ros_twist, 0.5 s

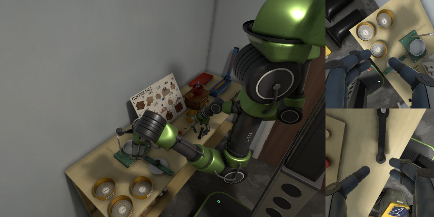R 392 -126 860, 0 0 -100, -90 -45 -1, 34, tips 0 -26 145, 12 25 147, -12 25 147. L 401 396 1157, 26 15 -95, 75 -65 10, 30, tips 0 24 146, 12 -23 147, -12 -23 147. Base. Camera -14 707 1765, 51 -59 -62, -76 -65 -1

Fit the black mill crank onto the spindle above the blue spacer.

right_twist: {linear: {x: 0.000, y: -0.004, z: -0.037}, angular: {x: 0.00, y: 0.00, z: -0.02}}
right_gripper: {position: 0.034}
right_thumb: {thumb_x: 0.000, thumb_y: 0.000, thumb_z: 0.000}
right_index: {index_x: 0.000, index_y: 0.000, index_z: 0.000}
right_middle: {middle_x: 0.000, middle_y: 0.000, middle_z: 0.000}
left_twist: {linear: {x: 0.000, y: 0.000, z: 0.000}, angular: {x: 0.00, y: 0.00, z: 0.00}}
left_gripper: {position: 0.030}
left_thumb: {thumb_x: 0.000, thumb_y: 0.000, thumb_z: 0.000}
left_index: {index_x: 0.000, index_y: 0.000, index_z: 0.000}
left_middle: {middle_x: 0.000, middle_y: 0.000, middle_z: 0.000}
cmd_vel: {linear: {x: 0.000, y: 0.000}, angular: {z: 0.000}}
